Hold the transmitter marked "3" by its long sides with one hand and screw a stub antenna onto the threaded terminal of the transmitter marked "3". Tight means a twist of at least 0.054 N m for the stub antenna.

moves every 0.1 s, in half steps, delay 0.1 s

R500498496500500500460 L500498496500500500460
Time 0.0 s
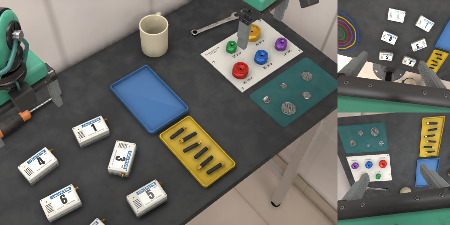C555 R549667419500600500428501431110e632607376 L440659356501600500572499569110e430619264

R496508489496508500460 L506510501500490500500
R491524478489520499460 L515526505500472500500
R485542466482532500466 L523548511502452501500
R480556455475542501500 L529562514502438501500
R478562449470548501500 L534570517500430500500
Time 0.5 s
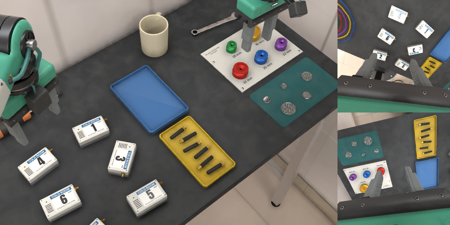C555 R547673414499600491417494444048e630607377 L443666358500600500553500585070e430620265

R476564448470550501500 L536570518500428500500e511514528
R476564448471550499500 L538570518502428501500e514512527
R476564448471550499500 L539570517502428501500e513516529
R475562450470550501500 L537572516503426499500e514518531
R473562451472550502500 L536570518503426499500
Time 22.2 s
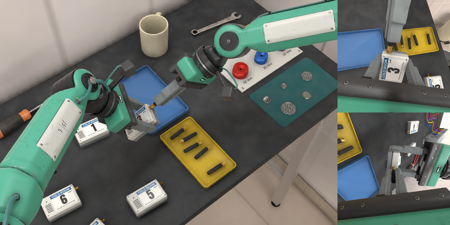C555 R494700396428564475447425460008e618629393 L489709391562576521533500406049e443640290

R500498500411580468500e496504503
R500498500414580467500e496504503
R500498500414580467500e496504503
R500500500413578469500e496506503
R500500500411580468500e493498501
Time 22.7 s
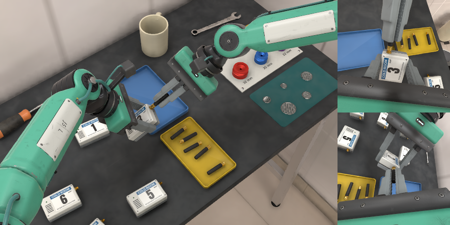C555 R494700396428564475437453562008e618629393 L489709391562576521533500406049e443640290

R500498500412580466500e493498501
R501498498414580467500e493500501
R501498498414578467500
R501498498414578467500
R499498497417574469500
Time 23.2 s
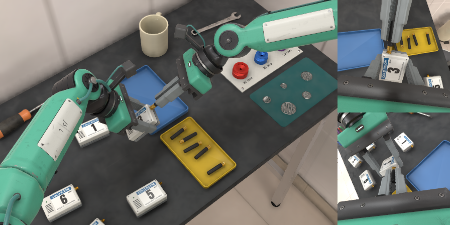C555 R494700396428564475497534594008e617628393 L490709391562576521533499406049e443640290

R499498497448548479500
hold
R501498498498502499500
R501500498500500500500
hold
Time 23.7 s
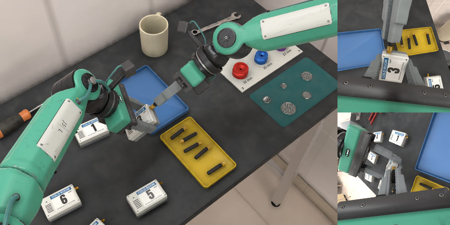C555 R494700396427564475527560575008e615622391 L489709391562576521533499406049e443640290

R502498496501500498527
hold
hold
hold
R499498497507494504500
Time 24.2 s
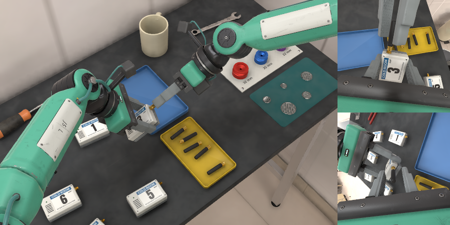C555 R494700396428565475528560575035e614622391 L489709390562576521532500405049e443640290

R500498496536468513500
R502498496568440524500
R502496496585424531500
R502498496589422532500
R500498496589422532500
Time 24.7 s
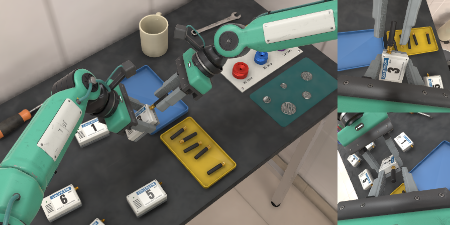C555 R494700396428565476481516597035e618628393 L489709391561576521532500405049e443640290

R501498494587422531500
R502496496589420532500
R502498496589420532500e506522505
R501498498587422531500e495500502
R500496496589422532500e495500502
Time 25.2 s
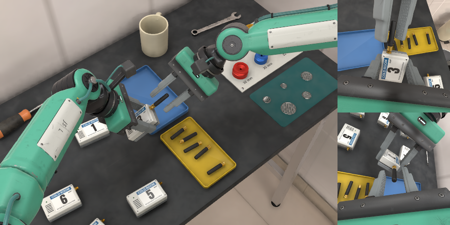C555 R494700396428565476432440542035e622639395 L489709391562576521532500405049e443640290

R499496497589422532500e496508503
R499498497589420532500e496508503
R499498497589420532500e496506503
R500498496589420532500e495502502
R502498496589422532500e495502502
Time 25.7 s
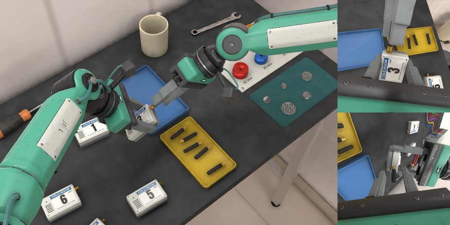C555 R494700396427564476459431440035e622639395 L489709391562576521532500405049e443640290

R502498496589422532500e495502502
R500496496589422532500e495500502
R499498497592420531500e495500502
R499498497592420531500e495502502
R501498498589422532500e495504502
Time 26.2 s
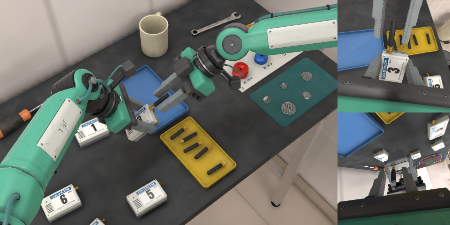C555 R494700396428564475532500405035e622639395 L489709390562576521532500405049e443640290

R502498496587422531500e495502502
R502496496583426530465e499504502
R500496496555452520500
hold
R499498497504498502500
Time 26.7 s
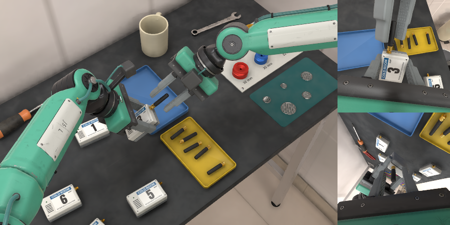C555 R494700396428564475568559456035e622639395 L489709390562576521532500405049e443640290

hold
hold
hold
hold
R502498496495504497500
R500498496464532487500
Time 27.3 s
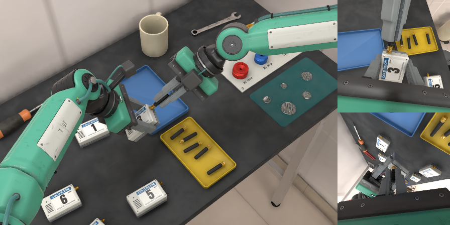C555 R494700396427564476567560456008e622640395 L489709390562576521532500405049e443640290

R500498496432560476500e482466496
R500498496416574468500
R500498496411578468500
R500498496411578468500e480470495
R501498498411578468500e487488498
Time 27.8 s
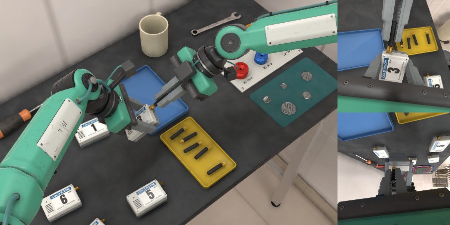C555 R494700396427564476538508408009e619631394 L489709390562576521532500405049e443640290

R501498498411580468500e495502502
R501498498411580468500e496506503
R502498496411578468500e495500502
R500498496411578468500e490498502
R499498497411578468500e490500502
